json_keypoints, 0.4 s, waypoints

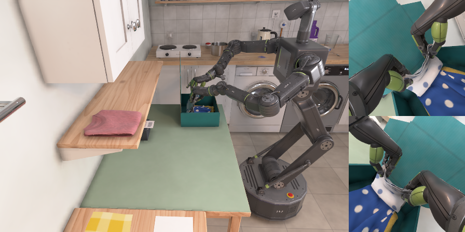R 623 -26 969, 43 22 -88, 78 39 48, 0, tips 15 37 125, 21 50 125, 4 48 126, -12 46 121, -28 88 110. L 630 67 962, 42 -21 -88, -79 39 -47, 0, tips 16 -33 124, 21 -48 125, 3 -47 125, -13 -47 122, -28 -49 109. Base. Camera 668 1381 1625, 6 -86 -51, -100 -5 -3
{"right": {"points": [571.0, -52.5, 1073.8, 614.8, -30.1, 963.9, 630.5, -22.3, 973.6], "thumb": [15.2, 36.8, 124.7], "index": [21.1, 49.7, 125.5], "middle": [3.6, 48.2, 126.0], "ring": [-12.4, 46.4, 121.2], "little": [-27.9, 87.8, 109.7]}, "left": {"points": [578.8, 91.7, 1067.8, 621.7, 70.6, 957.2, 637.4, 62.7, 966.7], "thumb": [15.6, -33.5, 124.4], "index": [21.5, -48.1, 124.9], "middle": [2.9, -46.9, 125.3], "ring": [-12.5, -47.2, 121.9], "little": [-27.6, -49.2, 109.2]}, "base": [0.0, 0.0, 0.000]}

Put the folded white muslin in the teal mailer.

{"right": {"points": [539.0, -50.9, 1036.4, 577.8, -31.2, 924.1, 594.0, -23.3, 932.9], "thumb": [19.9, 76.5, 103.3], "index": [18.5, 26.2, 113.5], "middle": [5.5, 35.4, 118.5], "ring": [-12.5, 46.7, 121.3], "little": [-27.1, 87.6, 109.7]}, "left": {"points": [546.0, 89.1, 1031.3, 583.6, 70.2, 918.5, 599.8, 62.2, 927.0], "thumb": [19.9, -71.9, 104.7], "index": [17.9, -26.3, 114.3], "middle": [4.8, -36.4, 119.2], "ring": [-12.6, -47.9, 121.7], "little": [-27.5, -49.2, 109.3]}, "base": [-0.1, 0.1, 0.000]}
